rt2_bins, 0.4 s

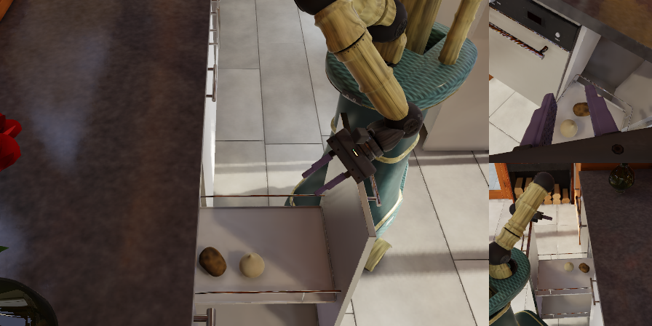R 508 150 460, 77 -35 -54, -13 -90 41, 35. Camera 1060 467 1218, -48 -46 -75, -69 72 1

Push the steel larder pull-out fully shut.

0 86 190 126 113 136 130 202
